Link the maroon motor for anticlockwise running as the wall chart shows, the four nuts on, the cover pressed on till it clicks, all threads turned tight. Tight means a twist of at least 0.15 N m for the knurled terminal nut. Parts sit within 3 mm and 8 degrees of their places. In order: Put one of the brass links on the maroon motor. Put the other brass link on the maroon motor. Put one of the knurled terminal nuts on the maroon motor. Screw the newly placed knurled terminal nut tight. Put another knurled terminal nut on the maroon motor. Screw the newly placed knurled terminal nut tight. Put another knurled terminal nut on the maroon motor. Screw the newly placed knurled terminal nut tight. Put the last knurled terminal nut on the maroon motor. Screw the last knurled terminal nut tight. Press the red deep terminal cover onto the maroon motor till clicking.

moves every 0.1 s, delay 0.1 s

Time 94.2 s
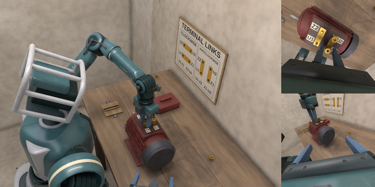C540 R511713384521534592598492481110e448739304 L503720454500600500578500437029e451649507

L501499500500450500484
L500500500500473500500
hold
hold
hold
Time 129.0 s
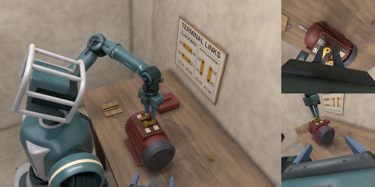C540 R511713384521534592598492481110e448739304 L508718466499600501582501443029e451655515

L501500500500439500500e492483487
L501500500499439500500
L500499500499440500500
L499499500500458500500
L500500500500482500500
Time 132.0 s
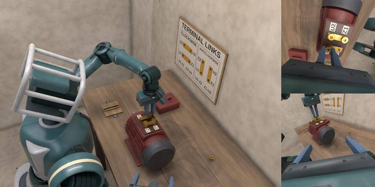C540 R511713384521534592598492481110e448739304 L508718467499600502401499484018e458672522

L500502495499562500500
L500502495499562501500
L499502495499562501500
L499502496499562501500
L498502496499562501500e503509501
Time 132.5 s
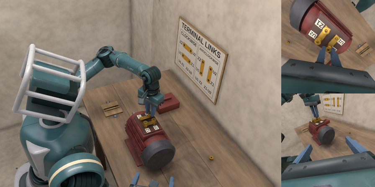C540 R511713384521534592598492481110e448739304 L509718467500600502442499581018e460678522

L498502496499562501500e503508500
L498502497499562502500
L497502497500561502511
L497502498500542501500
L499502499500518500500
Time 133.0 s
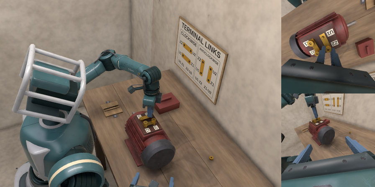C540 R511713384521534592598493481110e448739304 L508718466499600501545500589027e462682522

hold
L500500500500499500500
L500500500500480500500
L500500501500456500500e494483500
L500501501500442500500e491478501
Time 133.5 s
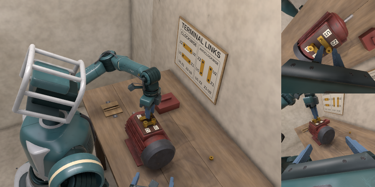C540 R511713384521534592598492481110e448739304 L508719466499600501534499594029e461680522

L500500501499439500500
L500500500499438500500
L500500500500438500500e495488499
L500500500500439500500
L500500500500439500500
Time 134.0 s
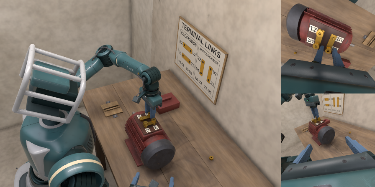C540 R511713384521534592598492481110e448739304 L508719467499600501431499573029e458673522

L500500500500438500500
L500500500500438500500e495486497
L500500500500438500500
L500499500500439500500
L500499500500439500500
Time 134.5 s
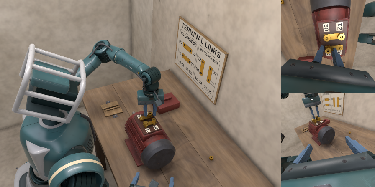C540 R511713384521534592598492481110e448739304 L508719467499600501405499470029e456666520

L500500500500438499500
L500500500500438499500
L500500500499439500500
L500499500499439500500
L501499500500438500500
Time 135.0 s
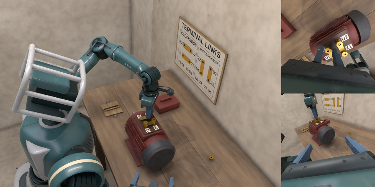C540 R511713384521534592598493481110e448739304 L508719467499600500484500401029e453661518

L500500500500438500500e493483490
L500500500500439500500
L500499500500439500500
L501499499499439500500
L500500499499439500500e493483486
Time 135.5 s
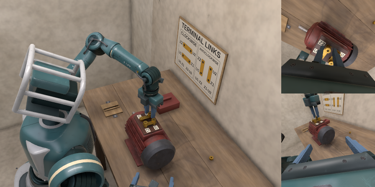C540 R511713384521534592598492481110e448739304 L508719467499600501582501443029e450652513

L500500500500440500484
L500499500500458500500
L500499500500482500500
hold
L501500500500502500500
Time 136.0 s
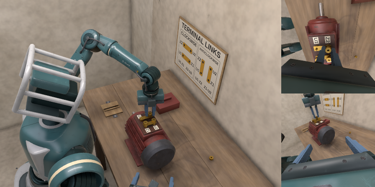C540 R511713384521534592598492481110e448739304 L508719466499600501599501510019e448647508

L500500500500520500500
L500500500500544500490
L500500501500558500500
L501500501500561500500
L501500500500561500500
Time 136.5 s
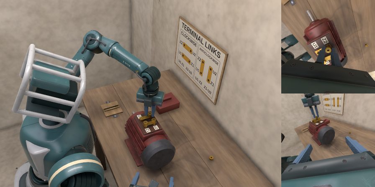C540 R511713384521534592598492481110e448739304 L508719466499600500580501440019e451654514

L501501500500561500500e506514509
L501501500500562500500
L501501500500562499500
L502501500500562499500
L502501499500561500500
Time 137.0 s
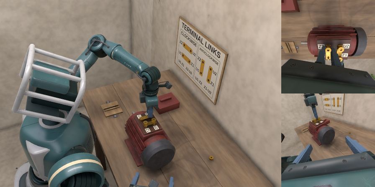C540 R511713384521534592598492481110e448739304 L508719467499600501492501400019e454662519

L501501499500561500500
L501501499500562500500e505512504
L501502499500562500500
L501502498499562500500
L501502498499562500500
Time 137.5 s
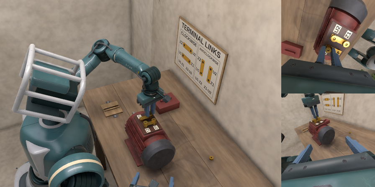C540 R511713384521534592598492481110e448739304 L508719467499600501407499463019e457669521

L500502498499562500500
L500502498500562500500e504510502
L499502498500562500500
L499502498500562500500
L499502498500562501500
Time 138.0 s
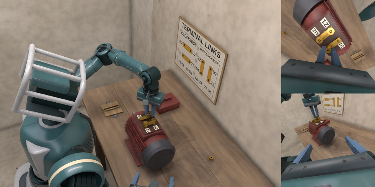C540 R511713384521534592598492481110e448739304 L509719467500600501426499567019e459675523

L499502498500562501500
L498502498500562501500
L498502499500562501500e503508500
L498502499500560501500
L498502499500542501500
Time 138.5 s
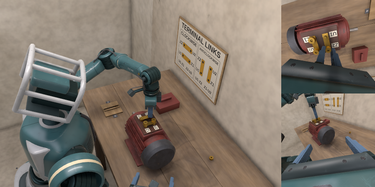C540 R511713384521534592598493481110e448739304 L509719467500600500537500593019e461680523

L498502500500519501500
hold
hold
L500500500500500500500
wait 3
L500500500500500500510
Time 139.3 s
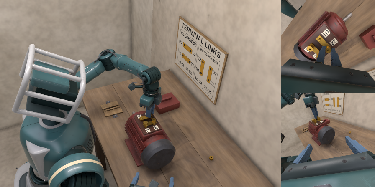C540 R511713384521534592598492481110e448739304 L509719467500600500552500585019e461681523

hold
hold
hold
hold
L499501500500484501500
L498502500500460501500
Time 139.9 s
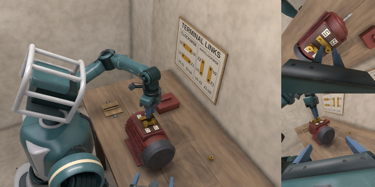C540 R511713384521534592598492481110e448739304 L509719467499600500545500589029e461681523

L499502500500444500500
L500500500500439500500
L500500500500438500500e496488499
L500500500500438500500
L500500500500438500500
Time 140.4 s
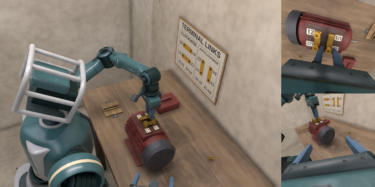C540 R511713384521534592598492481110e448739304 L508719467499600501444499583029e459676523

L500499500500438500500
L500499500500439500500e495487498
L500500500500439500500
L500500500500438500500
L500500500499438500500
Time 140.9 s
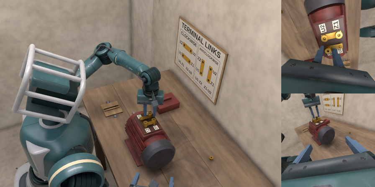C540 R511713384521534592598493481110e448739304 L508719467499600501401499486029e457670521

L500499500500439500500e494486497
L500499500500439500500
L500500500500438500500
L500500500500438499500e494485495
L500500500500439500500
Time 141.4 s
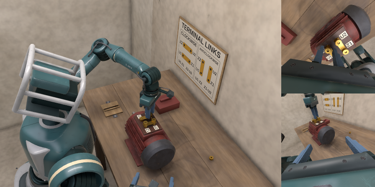C540 R511713384521534592598492481110e448739304 L508719467499600501470500405029e455663519

L500499500500439500500
L501500500500439500500e493484492
L501499500500438500500
L500499500500438500500
L500500500500439500500
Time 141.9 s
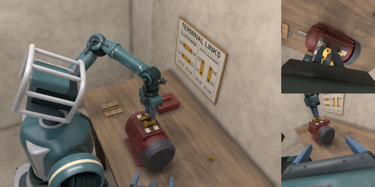C540 R511713384521534592598493481110e448739304 L508719467499600501572502431029e452655515

L500500500499439499500
L500499499499439499484e492482486
L500499500500454500500
L500499500500478500500
hold
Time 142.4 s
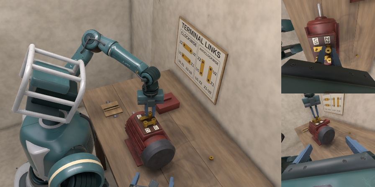C540 R511713384521534592598492481110e448739304 L508719467499600501600501510018e448649510

hold
L500500500500516500493
L500500500500540500500
L500500500501556500504
L501500500501560500500
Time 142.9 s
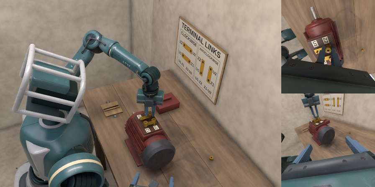C540 R511713384521534592598492481110e448739304 L508719467499600501593501463018e450652513

L501501500500561500500
L501501500500561500500
L501501500500561500500e506514508
L501501500500562500500
L501501500500562500500
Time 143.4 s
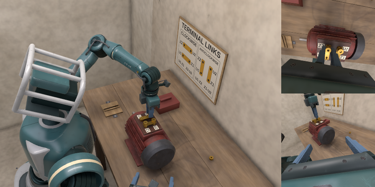C540 R511713384521534592598492481110e448739304 L508719467499600501496501400018e454661518

L501501500500561500500
L501501499500561500500
L501501499500562500500e505513504
L501502499500562500500
L500502499500562500500
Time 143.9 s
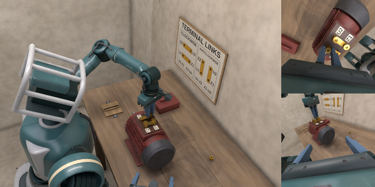C540 R511713384521534592598492481110e448739304 L508719467499600501414499449018e456668521

L500502499500562500500
L500502499500562500500e504511502
L500502499500561500500
L500502499500562500500
L499502499500562500500
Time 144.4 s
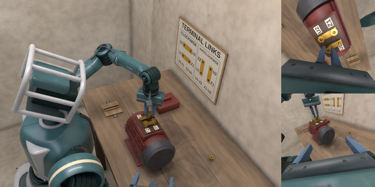C540 R511713384521534592598492481110e448739304 L508719467499600501416499555018e459675522

L499502499500562501500
L499502499500562501500e504508500
L499502499500562501500
L499502499500562500500
L498502499500562500511
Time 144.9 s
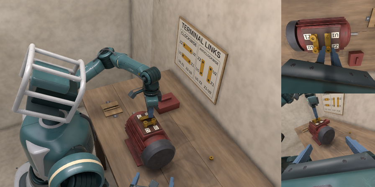C540 R511713384521534592598492481110e448739304 L509719467500600500512500599018e461680523

L498502499500546501500
L499502499500522501500
L500501500
hold
L500500500500484500500
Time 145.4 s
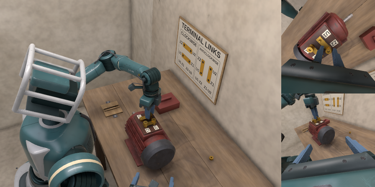C540 R511713384521534592598492481110e448739304 L508719467499600500552500586029e461682523

L500499500500460500500e497491500
L500499500500444500500
L500500500500439499500
L500500500500439500500
L500500500500439500500
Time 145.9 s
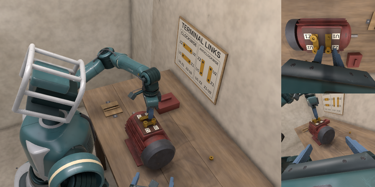C540 R511713384521534592598492481110e448739304 L508719467499600500463499593029e460678523

L501500500500438500500e496487498
L500500500500438500500
L500499500500438500500
L500499500500439500500
L501500500500439500500e495487497
